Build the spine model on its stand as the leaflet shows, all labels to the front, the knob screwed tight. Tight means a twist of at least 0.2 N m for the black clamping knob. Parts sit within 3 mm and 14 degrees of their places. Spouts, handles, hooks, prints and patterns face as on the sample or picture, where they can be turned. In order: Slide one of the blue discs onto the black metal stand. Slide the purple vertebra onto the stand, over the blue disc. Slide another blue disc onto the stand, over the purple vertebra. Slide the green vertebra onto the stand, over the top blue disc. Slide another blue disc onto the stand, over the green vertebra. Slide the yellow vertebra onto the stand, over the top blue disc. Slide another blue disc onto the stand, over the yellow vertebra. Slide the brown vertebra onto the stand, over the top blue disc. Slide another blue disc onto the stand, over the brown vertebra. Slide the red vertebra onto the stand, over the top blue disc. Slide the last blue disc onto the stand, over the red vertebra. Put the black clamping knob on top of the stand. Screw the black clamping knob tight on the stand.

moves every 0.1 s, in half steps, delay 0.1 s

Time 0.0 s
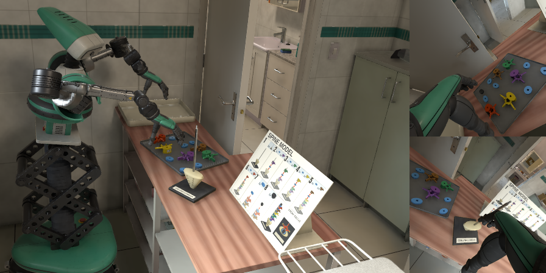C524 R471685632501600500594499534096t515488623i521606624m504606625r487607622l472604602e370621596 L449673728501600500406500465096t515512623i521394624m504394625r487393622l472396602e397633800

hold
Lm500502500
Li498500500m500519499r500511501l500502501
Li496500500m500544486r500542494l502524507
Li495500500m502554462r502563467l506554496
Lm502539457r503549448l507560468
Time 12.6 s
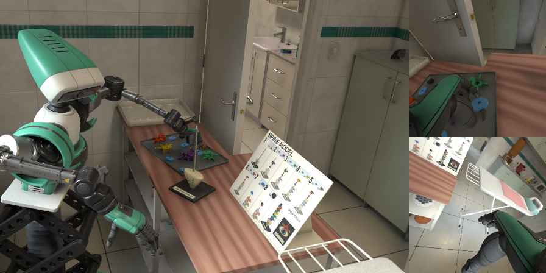C524 R462685472501600500600499501096t515488623i521606624m504606625r487607622l472604602e355621473 L506716686534593483455500411016t515475624i515432625m506456566r490458558l478459553e403659711

L495376461500512500500m500500502r500501501l500500501e498474501
L493376459498512501500e506472498
L494376457498512501500t501496500i501504500m500500501e516470495
L491380453500512500500e519472492
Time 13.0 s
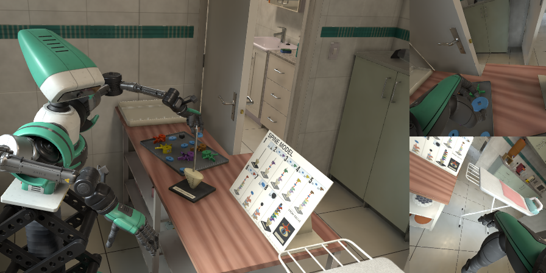C524 R463685472501600500600499501096t515488623i521606624m504606625r487607622l472604602e355621472 L505690678532593481447500415016t515475624i515432625m506456568r490459560l479460554e403654711

L491384446500512500500e528468491
L489386437500512500500t500495499i500505499r500499500
L485402426500512500500
L482420410500512500500
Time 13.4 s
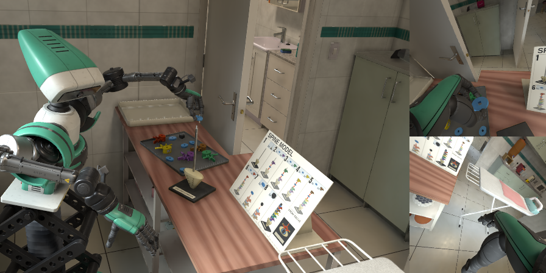C524 R463685472501600500600499501096t515488623i521606624m504606625r487607622l472604602e355621472 L502666667530593478440500420016t516475624i516432626m506456568r490459560l478460554e408648709

L480452404498512501500
L481484408498510501500
L486506427500506500500
L490514452
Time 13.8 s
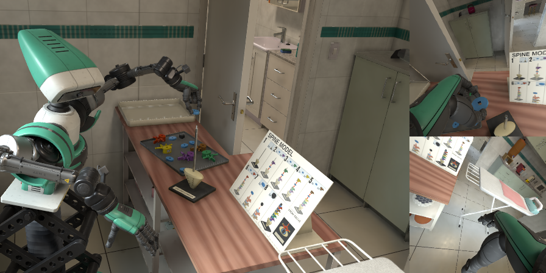C524 R463685472501600500600499501096t515488623i521606624m504606625r487607622l472604602e355621473 L498655648528593475434500425015t515474624i515432625m506456568r490458560l478459554e417642703

L495510474
L497506490
hold
hold
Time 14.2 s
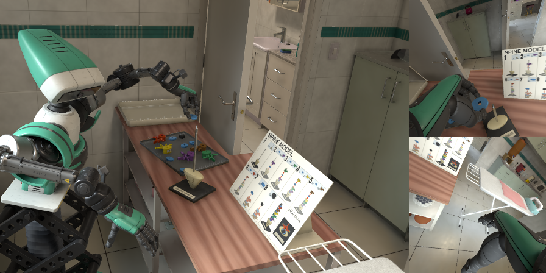C524 R463685472501600500600499501096t515488623i521606624m504606625r487607622l472604602e355621473 L497658641528593475434501425015t515474624i515432625m506456568r490458560l478459554e421642701

hold
L502500499
L505502493e502490496
L507502492e505490493
L508502491500498500500
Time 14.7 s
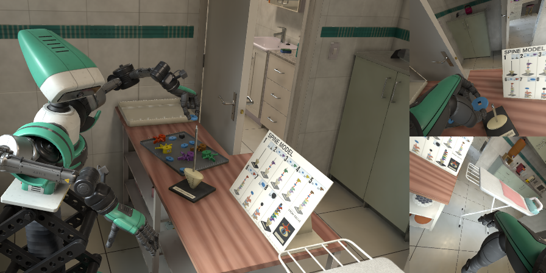C524 R463685472501600500600499501096t515488623i521606624m504606625r487607622l472604602e355621472 L497658641528593475433500425015t515474624i515432625m506456568r490458560l478459554e421641701

L507506492
L507504492
L507504492
L505504491500498500500
